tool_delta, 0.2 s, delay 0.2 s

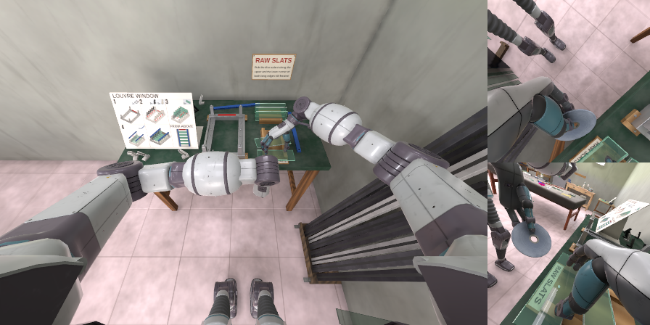R 174 679 574, 0 98 -20, -99 -3 -11, 88, tips 22 3 153, 34 112 155, 10 110 153. L 94 659 388, 25 59 77, 11 -81 58, 0, tips 19 -47 153, 34 -65 154, 8 -65 153. Base. Head 0 54. Camera 728, 0 81 58, 100 0 0

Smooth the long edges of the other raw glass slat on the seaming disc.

R498497525498503500497t498504501i500500500m498505503 L471511544502499491500t503481493i498506498m499510494 B500500500
